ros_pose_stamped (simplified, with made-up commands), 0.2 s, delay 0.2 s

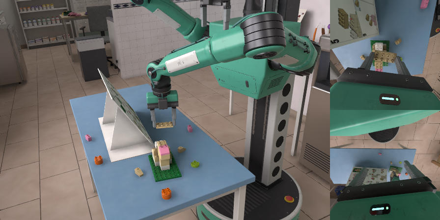R 260 -5 467, 0 0 -100, 0 100 0, 110. L 535 23 151, -1 0 -100, -86 51 1, 63. Base. Camera 1025 807 645, -48 -76 -43, -83 56 -6
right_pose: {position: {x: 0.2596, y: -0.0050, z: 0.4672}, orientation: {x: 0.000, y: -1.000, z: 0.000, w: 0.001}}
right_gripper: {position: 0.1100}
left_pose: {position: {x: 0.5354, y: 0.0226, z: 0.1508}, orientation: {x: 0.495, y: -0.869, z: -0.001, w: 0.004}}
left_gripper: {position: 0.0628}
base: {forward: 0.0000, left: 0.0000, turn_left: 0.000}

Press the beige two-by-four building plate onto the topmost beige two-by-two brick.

right_pose: {position: {x: 0.2599, y: -0.0043, z: 0.4670}, orientation: {x: 0.000, y: -1.000, z: 0.001, w: 0.001}}
left_pose: {position: {x: 0.5815, y: 0.0704, z: 0.1559}, orientation: {x: 0.559, y: -0.829, z: -0.004, w: 0.001}}
left_gripper: {position: 0.0528}
